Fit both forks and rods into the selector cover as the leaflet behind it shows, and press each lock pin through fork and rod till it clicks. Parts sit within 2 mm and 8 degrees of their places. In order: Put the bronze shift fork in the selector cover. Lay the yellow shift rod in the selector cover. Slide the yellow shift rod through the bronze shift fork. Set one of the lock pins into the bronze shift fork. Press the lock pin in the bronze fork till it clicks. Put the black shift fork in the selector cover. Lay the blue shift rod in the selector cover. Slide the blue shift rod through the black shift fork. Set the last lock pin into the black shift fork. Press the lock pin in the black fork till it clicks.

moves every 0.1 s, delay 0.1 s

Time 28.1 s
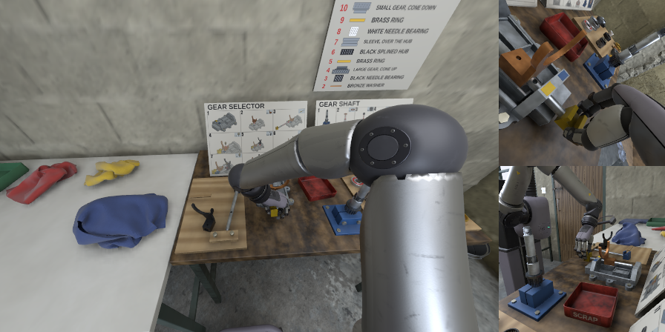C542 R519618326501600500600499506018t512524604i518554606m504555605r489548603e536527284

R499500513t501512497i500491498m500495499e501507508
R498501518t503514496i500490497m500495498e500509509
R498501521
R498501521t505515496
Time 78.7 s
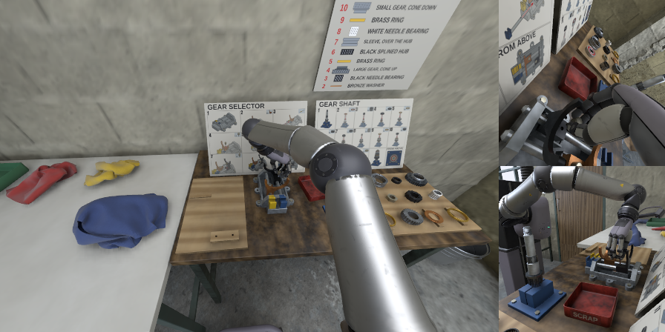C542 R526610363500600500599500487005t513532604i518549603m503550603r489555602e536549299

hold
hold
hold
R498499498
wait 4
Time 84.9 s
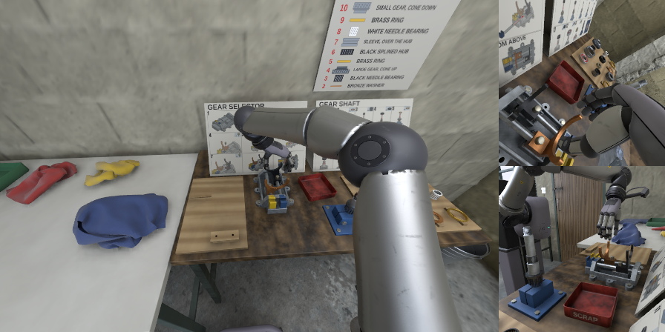C542 R521591349500600500600500501045t512511604i518569605m504568605r489568602e542532288

R500492491
hold
hold
hold
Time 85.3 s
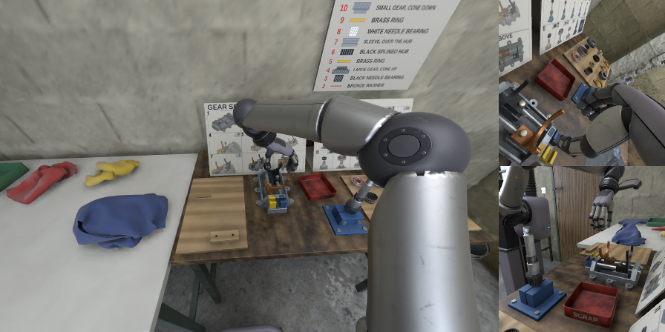C542 R522588346500600500600500501045t512511604i518569605m504568605r489568602e543530286

hold
hold
hold
hold
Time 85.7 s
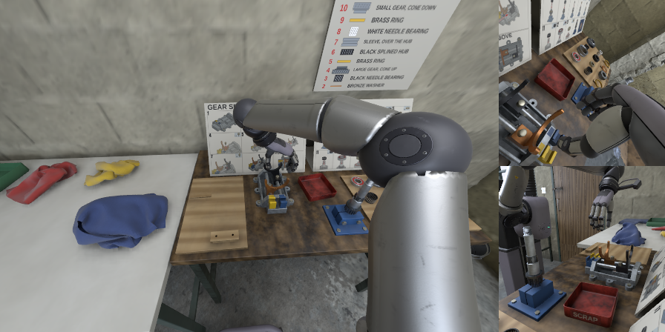C542 R522588346500600500600500501045t512511604i518569605m504568605r489568602e543530286

hold
hold
hold
hold
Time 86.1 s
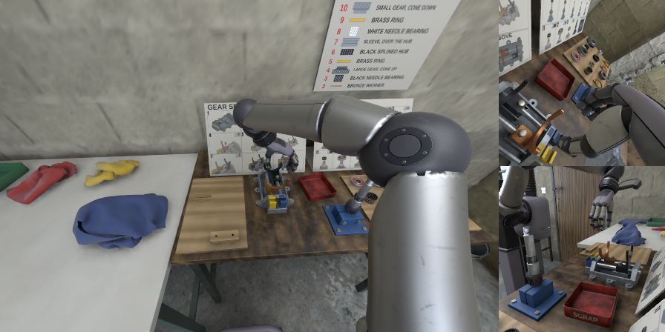C542 R522588346500600500600500501045t512511604i518569605m504568605r489568602e543530286

done
